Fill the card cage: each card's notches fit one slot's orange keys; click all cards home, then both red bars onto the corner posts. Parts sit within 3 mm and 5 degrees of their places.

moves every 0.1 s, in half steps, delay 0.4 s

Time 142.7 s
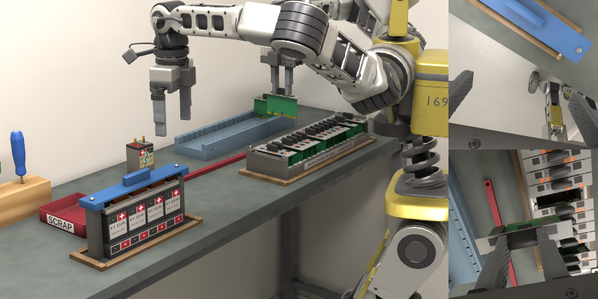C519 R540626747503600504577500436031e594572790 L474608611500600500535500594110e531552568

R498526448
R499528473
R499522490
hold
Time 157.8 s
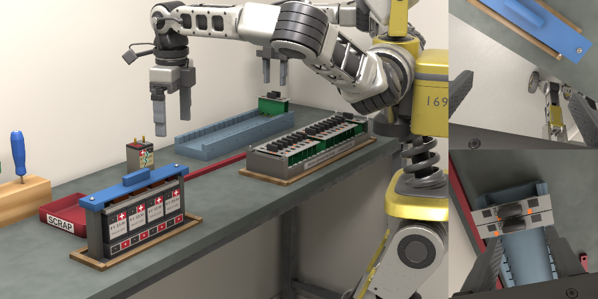C519 R539636821500600500577500436050e607580793 L474608611500600500535500594110e531552567

hold
R500518500
R498536499
R498544499
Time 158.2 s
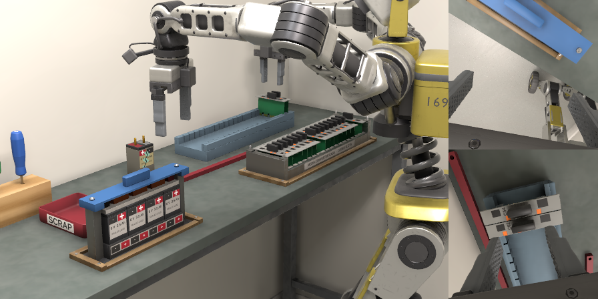C519 R538636822500600500577500436050e604580793 L474607611500600500535500594110e531552568

R498542499
R500532500
R500520500
R500510500
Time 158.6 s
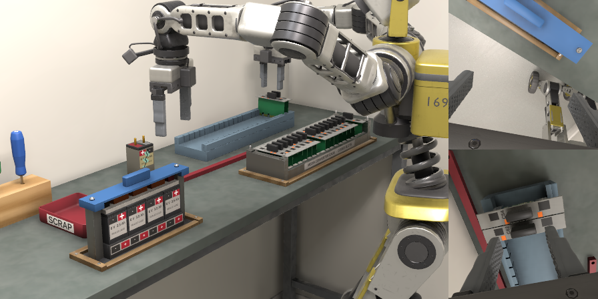C519 R538641822500600500577500436050e604581793 L474607611500600500535500594110e531552568

hold
hold
R500500500500500500460
R500500500500500500460
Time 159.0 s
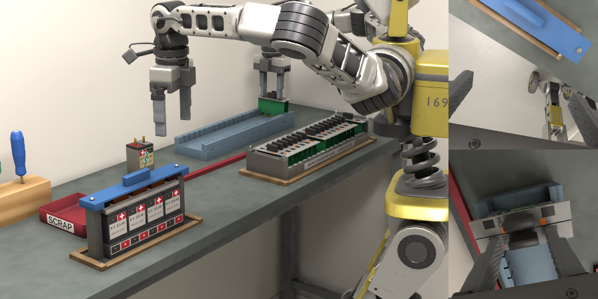C519 R538647822500600500577500436050e603583793 L474607611500600500535500594110e531552568

R500500500500500500460
R500500500500500500490
R500496500500500500490
R500472500500500500490
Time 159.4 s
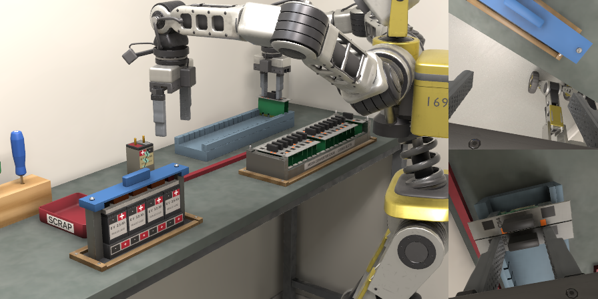C519 R538647822500600500577500436032e603583793 L474607611500600500535500594110e531552568

R504444498
R519424486
R536416471
R554426457
R568446444501500498500
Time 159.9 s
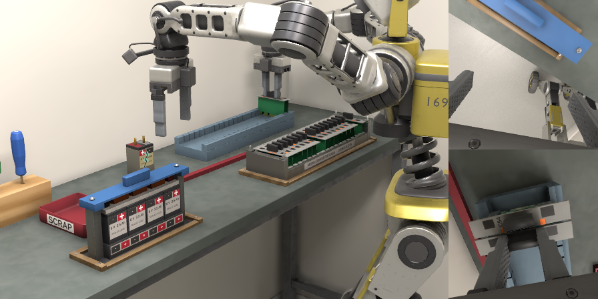C519 R538645822500600500577500436031e603583793 L474607611500600500535500594110e531552568

R577470436502500497500
R581488431
R582500429501500496500
R582504429501500496500
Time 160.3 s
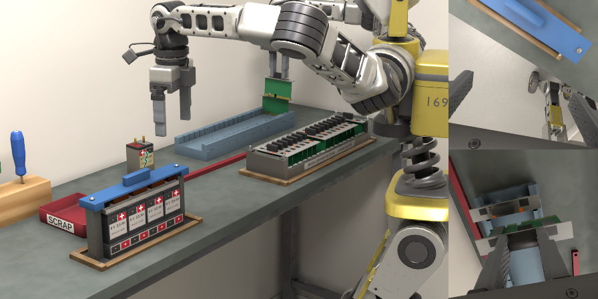C519 R545629816499600500577501436031e613580794 L474607611500600500535500594110e531552568

R583506427502500497500
R583508427502500497500
R581508431e562546471
R573512435e558544469
